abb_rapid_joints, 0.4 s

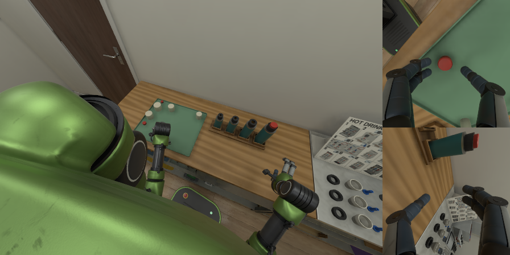R joints 6 -20 143 0 -100 0, 461 -257 192, 89 -8 -46, 46 -5 89, 62, tips 0 -40 146, 12 39 147, -12 39 147. L joints 26 -19 128 -17 -72 -154, 348 385 52, 1 0 -100, 62 79 0, 56, tips 0 37 145, 12 -36 147, -12 -36 146. Torso joints 628. Base. Head 31 58. Camera 91 35 820, 46 27 -84, 51 -86 0
T_ROB_R: MoveAbsJ [5.6,-20.0,142.6,0.2,-99.7,-0.1], vmax, fine, tool0;
T_ROB_R: g_MoveTo 62.0;
T_ROB_R: Set_thumb [0.0,-40.3,145.5];
T_ROB_R: Set_index [11.5,38.9,146.7];
T_ROB_R: Set_middle [-11.5,38.6,146.6];
T_ROB_L: MoveAbsJ [25.9,-19.5,127.7,-17.2,-71.7,-153.8], vmax, fine, tool0;
T_ROB_L: g_MoveTo 56.0;
T_ROB_L: Set_thumb [0.0,37.0,145.3];
T_ROB_L: Set_index [11.5,-36.4,146.8];
T_ROB_L: Set_middle [-11.5,-35.9,146.5];
Set_torso [628.3];
Set_base [0.0,0.0,0.0];
Set_head [30.5,57.6];

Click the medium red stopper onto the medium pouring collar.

T_ROB_R: g_MoveTo 62.5;
T_ROB_R: Set_thumb [0.0,-39.9,146.0];
T_ROB_R: Set_index [11.5,39.9,146.7];
T_ROB_R: Set_middle [-11.5,39.0,146.6];
T_ROB_L: MoveAbsJ [25.5,-19.6,127.7,-17.4,-71.7,-153.4], vmax, fine, tool0;
T_ROB_L: g_MoveTo 56.4;
T_ROB_L: Set_thumb [0.0,37.0,145.4];
T_ROB_L: Set_index [11.5,-36.7,146.9];
Set_head [30.4,57.6];
